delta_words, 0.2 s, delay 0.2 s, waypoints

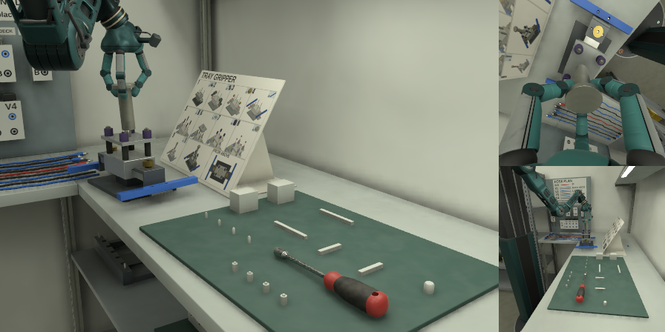R -292 126 1153, -1 100 0, -81 0 -58, 27, tips 0 -21 149, 20 11 150, -19 11 150. Base. Camera 361, 0 26 97, 100 0 0

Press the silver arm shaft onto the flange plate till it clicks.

R up 3 cw 1 close 15t500506497i487495495m513494494 B500500500
